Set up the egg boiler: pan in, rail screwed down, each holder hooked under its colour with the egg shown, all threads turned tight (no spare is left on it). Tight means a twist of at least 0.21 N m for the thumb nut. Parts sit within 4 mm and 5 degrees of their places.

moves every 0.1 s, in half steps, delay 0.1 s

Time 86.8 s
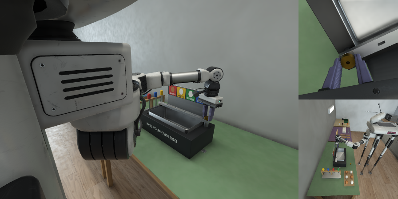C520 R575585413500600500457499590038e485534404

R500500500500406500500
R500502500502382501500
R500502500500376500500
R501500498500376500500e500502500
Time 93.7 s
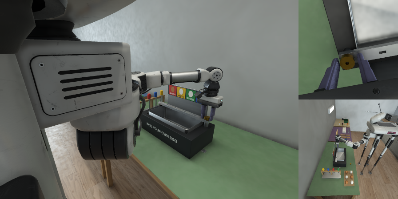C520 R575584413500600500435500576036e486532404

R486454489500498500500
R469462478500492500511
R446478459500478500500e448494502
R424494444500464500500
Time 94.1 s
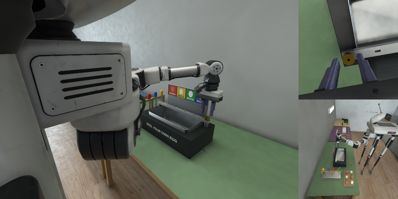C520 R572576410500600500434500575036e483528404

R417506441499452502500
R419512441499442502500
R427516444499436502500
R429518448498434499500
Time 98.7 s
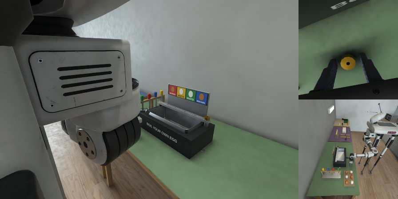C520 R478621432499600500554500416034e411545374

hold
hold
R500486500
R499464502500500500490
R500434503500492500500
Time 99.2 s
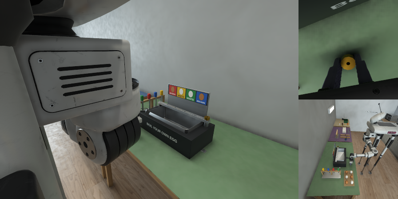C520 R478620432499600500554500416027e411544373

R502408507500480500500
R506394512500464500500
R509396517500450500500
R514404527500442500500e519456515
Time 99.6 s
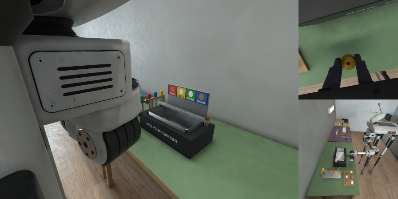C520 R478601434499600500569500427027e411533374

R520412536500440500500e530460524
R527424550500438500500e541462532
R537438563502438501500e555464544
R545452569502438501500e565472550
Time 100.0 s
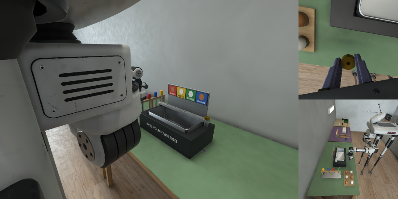C520 R483583443499600500593501464027e420525381

R551460571500436500500e571478549
R556464568500436500500e578484550
R562466567502438501500e585486547
R567468564502438501500e590482541
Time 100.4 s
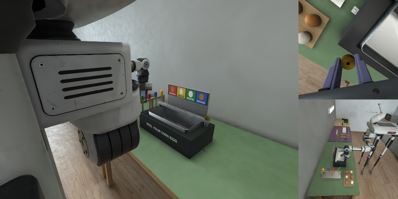C520 R494575457499600499600501509027e436521392

R569470561503438500500e592484538
R572474560503440500500
R574482562501442498500
R569498558500450500500
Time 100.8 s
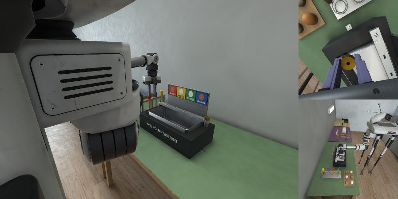C520 R508569470499600500586501551027e458519400

R558518549502466501500
R541534535502480501500
R521544519
R507538508501496498500
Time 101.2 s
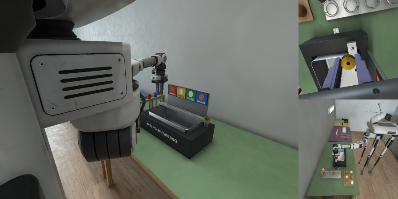C520 R519572480499600500572501569027e473523403

hold
hold
hold
R500500500
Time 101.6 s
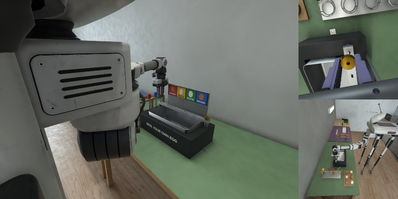C520 R520576480500600500571500570027e473524403

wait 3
R500500500
hold
hold
R500502500
R502502501500500503500
R502504501
R503506500
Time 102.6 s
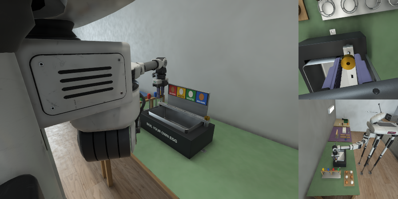C520 R520577480498600500571501570027e474525403

R500510500
R500510500
R500510500
R500510500
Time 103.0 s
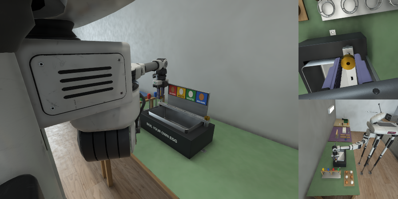C520 R520579480498600500571501570027e473526403

R500510500
R500510500
R500510500
R500510500
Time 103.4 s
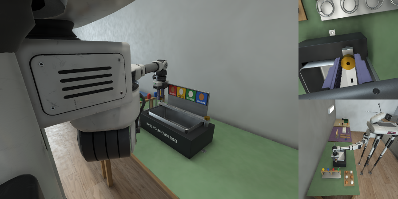C520 R520581480498600500571501570027e473527403

R500510500
R500510500
R500512500
R500510500
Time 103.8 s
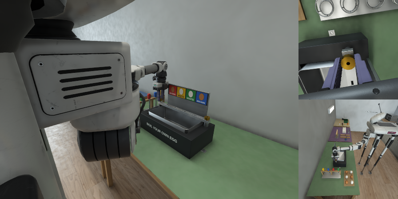C520 R520583480498600500571501570027e472528403

R500506500
hold
hold
R500500500
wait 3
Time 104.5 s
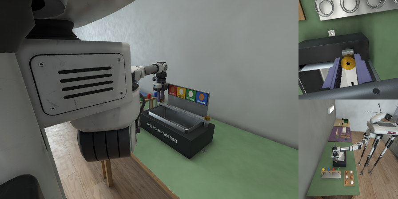C520 R520583480498600500571501570027e472528403

R502504501500500500511
R502506501500494500500
R502504501500462500500
R503504500500428500500
R503502500500410500500
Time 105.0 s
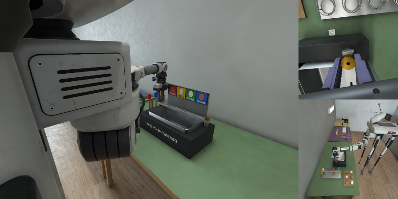C520 R520584480498600500558501581032e473528403

R500500500500406500500
R500498500502406501500
R500500500502406501500
R500500500500408500500
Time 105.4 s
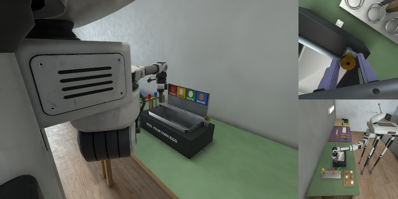C520 R520584480498600500495500600038e473527403

R500500500500414500485
R500500500500444500500
R500500500500486500500
R500500500500546500500
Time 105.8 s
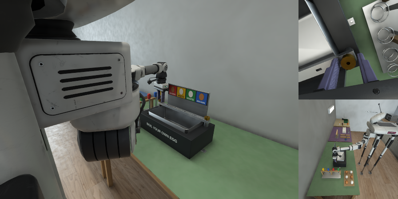C520 R520584480498600500448499586038e473527403

R500500500500596500500
R500500500500620500500
R500500500498622499492
R500500500498622499500
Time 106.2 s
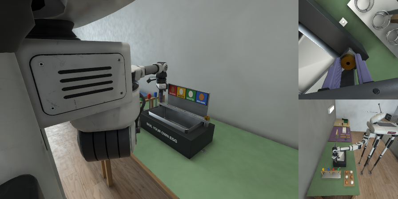C520 R520584480498600500513500599027e472527403

R500500500500616500511
R500500500500574500500
R500500500500520500500
R502500501500456500500
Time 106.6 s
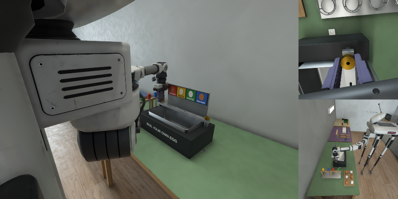C520 R520584480498600500570501571027e472528403

R502500501500406500500
R500500500500380500500
R500500500500376500500
R500500500500376500500
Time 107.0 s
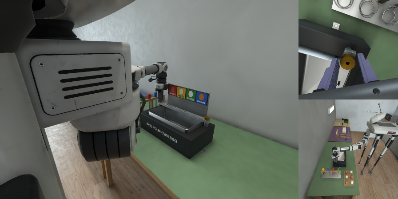C520 R520584480499600500511500599038e473527403

R500500500500386500484
R500500500500428500500
R500500500500480500500
R500500500500544500500
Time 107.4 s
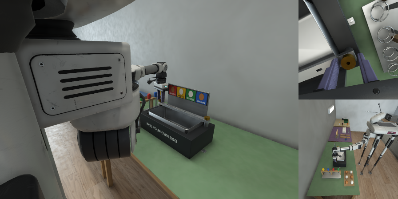C520 R520584480499600500449500586037e473526403

R500500500500594500500
R500500500500618500500
R500500500500624500500
R500500500500624500492
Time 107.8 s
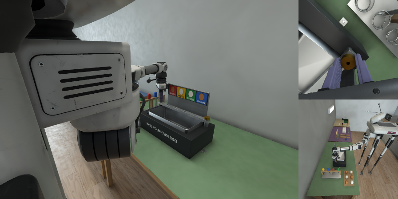C520 R520584480499600500501500600028e473527403

R500500500500616500510
R500500500500574500500
R500500500500520500500
R502500501500454500500
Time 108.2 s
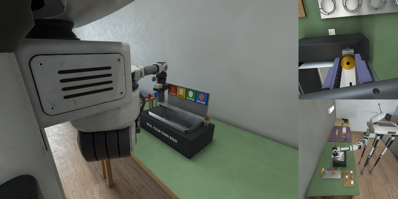C520 R520584480498600500570501571027e472527403

R502500501500406500500
R500500500500382500500
R500500500500376500500
R500500500500376500500
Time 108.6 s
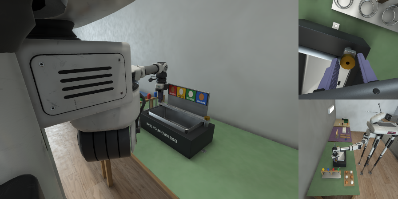C520 R520584480499600500512500599038e472527403

R500500500500384500485
R500500500500426500500
R500500500500480500500
R500500500500546500500
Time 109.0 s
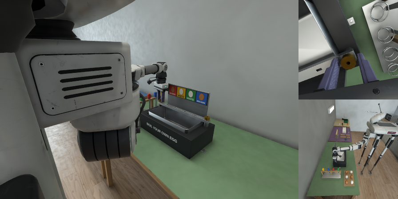C520 R520584480499600500448500586034e473526403

R500500500500596500500
R500500500500618500494
R500500500500622500500
R500500500500624500500
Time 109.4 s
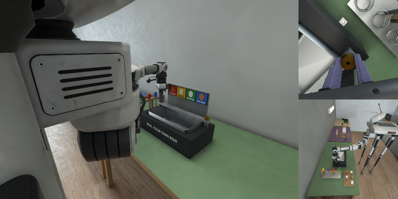C520 R520584480499600500512500599026e472527403

R500500500500616500512
R500500500500574500500
R499500502500520500500
R500500503500456500500
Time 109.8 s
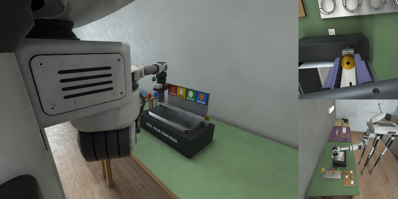C520 R520584480499600500570501571026e472527403

R500500503500406500500
R500500500500380500500
R500500497500376500500
R501500498500376500500
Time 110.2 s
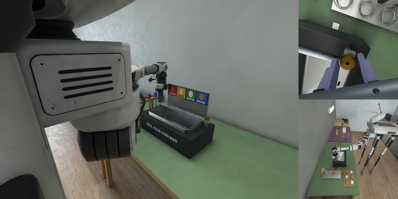C520 R520584480499600500511500599038e472527403

R500500500500384500500
R500500500500426500500
R500500500500472500500
hold
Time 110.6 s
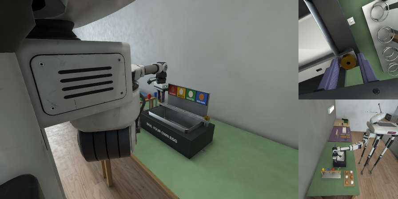C520 R520584480499600500448499585038e472526403

hold
R500500500500500500485
R500500500500508500500
R500500500500550500500
R498500499500596500500
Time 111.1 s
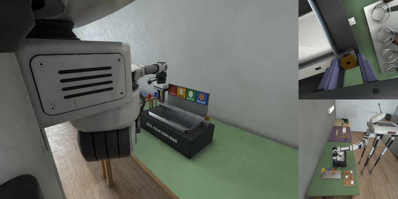C520 R520584480499600500453499588031e472526403

R500500500500618500500
R500500500500622500491
R500500500500624500500
R500500500500616500510
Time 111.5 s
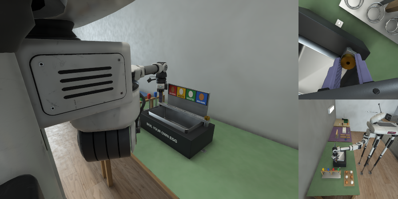C520 R520584480499600500534500594028e472527403

R500500500500574500500
R499500502500520500500
R500500500500454500500
R500500500500406500500
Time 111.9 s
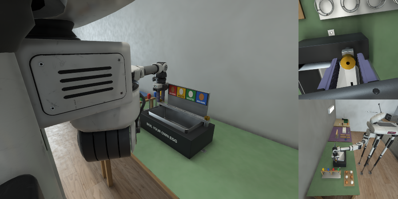C520 R520584480499600500567500574038e472527403

R500500500500382500500
R500502500500376500500
R500502500500376500500
R500500500500384500485
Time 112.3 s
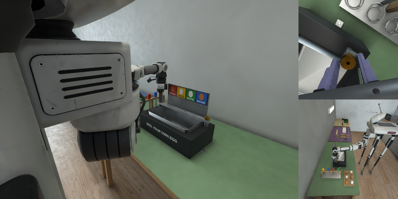C520 R520584480499600500500500600038e472526403

R500498500500426500500e502502501
R500500500500480500500
R500500500499546502500
R500500500500594500500
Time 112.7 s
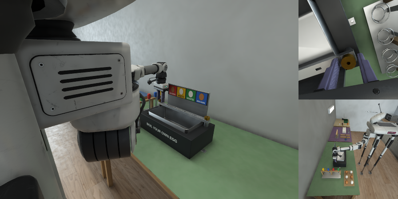C520 R520584480499600500453499588031e472527403

R501500498500618500500
R500500500500624500494
R500500500500624500500
R500500500500616500512
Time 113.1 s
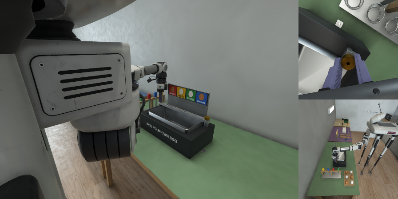C520 R520584480499600500534500594026e472527403

R500500500500574500500
R502500501500520500500
R502500501500454500500
R500500500500406500500
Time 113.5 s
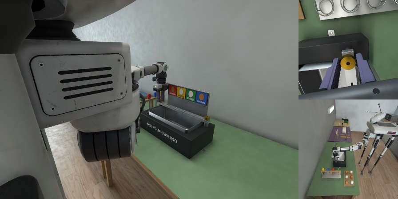C520 R520584480499600501567500574038e472528403

R498500499500382500500
R500500500500376500500
R500500500500376500500
R500500500500384500484
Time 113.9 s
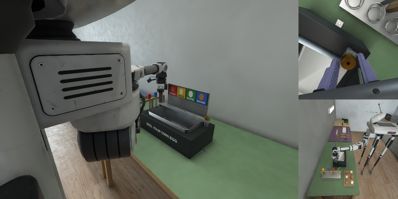C520 R520584480499600500489499599038e472527403

R500500500500426500500
R500500500500480500500
R500500500500546500500
R501500498500596500500
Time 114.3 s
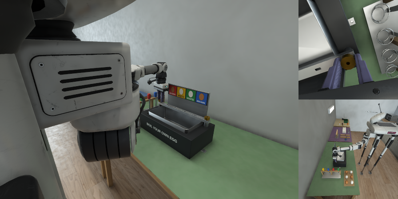C520 R520584480499600500449499586028e472526403

R500500500500620500500
R500500500498622499492
R500500500500622500500
R500500500500616500510
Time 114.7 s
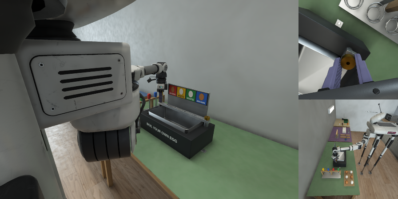C520 R520584480499600500534500594027e472527403

R500500500500574500500
R500500500500520500500
R500500500500456500500
R500500500500406500500
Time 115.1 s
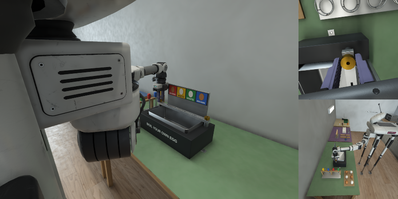C520 R520584480499600500567500574037e472527403

R500498500500380500500
R500500500500376500500
R500500500500376500500
R500500500500386500500
